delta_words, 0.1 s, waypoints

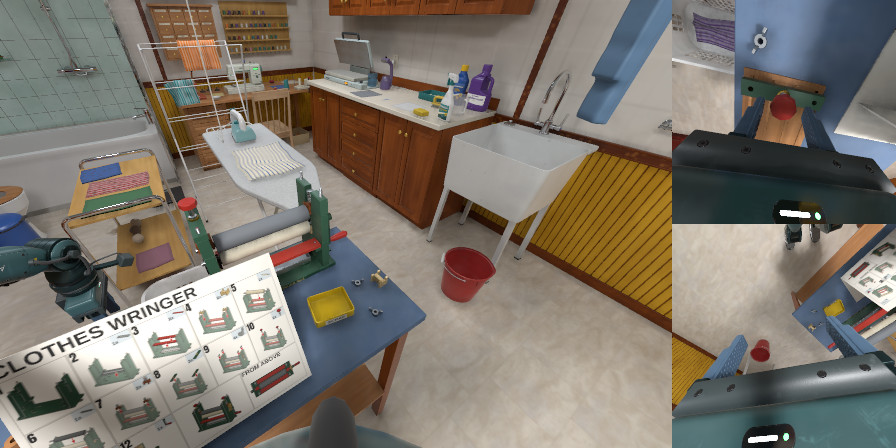R 259 51 211, 0 100 0, -100 0 -1, 110. L -523 552 345, 0 100 1, 54 0 -84, 53. Base. Camera 623, 0 62 79, 100 0 0

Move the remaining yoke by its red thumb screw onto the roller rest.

R up 1 L right 10 up 40 away 10 B500500500
